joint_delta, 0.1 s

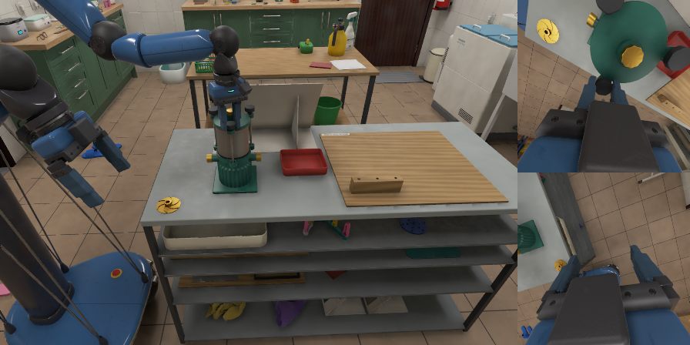R joints 7 -6 133 0 -102 0, 448 -261 328, 43 -5 -90, -11 -99 0, 94. L joints -12 39 60 0 -98 127, 644 94 257, 0 0 -100, 91 42 0, 30. Torso joints 845. Base. Camera 729 -718 682, -1 80 -59, 100 0 -1

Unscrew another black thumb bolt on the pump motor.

R500500499500500500500 L501503497499500759470
